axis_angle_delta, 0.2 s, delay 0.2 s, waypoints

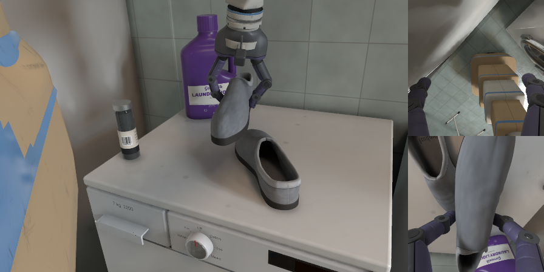R 435 -481 145, 25 2 -97, 46 88 13, 40, tips 0 -34 145, 0 22 146. L 441 172 216, 0 0 -100, 0 -100 0, 126, tips 0 75 146, 0 -74 147. Camera -128 -239 362, 86 -26 -43, -32 -95 -6

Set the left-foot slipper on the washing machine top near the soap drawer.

right position: 3.0 6.5 -4.5; rotation: 0.17 0.00 0.98 2.6; gripper: 2.3; thumb: 0.0 1.6 -0.3; index: 0.0 -2.1 -0.7
left position: 0.0 0.0 0.0; rotation: -0.68 -0.73 0.06 0.1
